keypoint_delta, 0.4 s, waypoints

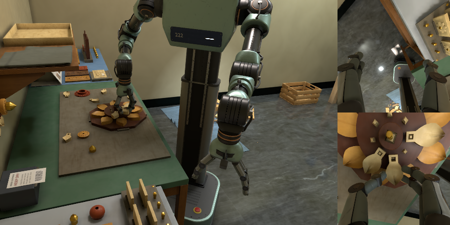R -192 639 1216, -1 100 0, 74 1 67, 29, tips 0 -23 145, 12 24 146, -12 22 146. L 179 529 589, 0 100 0, -94 0 33, 126, tips 0 75 145, 12 -74 147, -12 -74 147. Base. Camera 720, 2 47 88, 100 -5 0

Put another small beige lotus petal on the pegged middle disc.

R498503499513500510491499490t500514495i500487496m500491497 L500500500500500500500500500 B500500500
